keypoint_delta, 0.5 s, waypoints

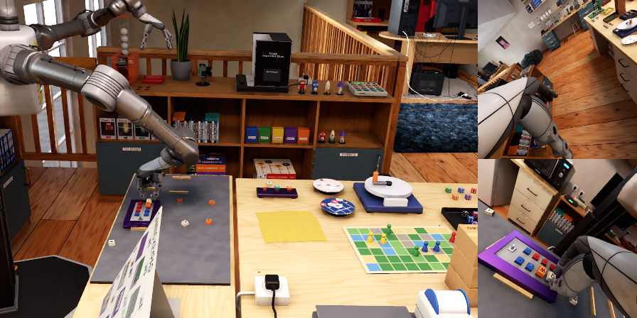R -276 751 1489, -5 100 0, -100 -5 -2, 3, tips 16 36 134, 17 62 135, 7 49 67, -11 46 60. L -348 365 2176, 0 100 0, -93 0 -37, 104, tips 9 10 133, 25 -112 135, 6 -113 135, -11 -113 131. Base. Camera 804, 1 37 93, 100 -4 0

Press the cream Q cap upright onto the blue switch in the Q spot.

R499511501496500500505500500t501512496i502490496m500500500r500500500 L500500501 B500500500
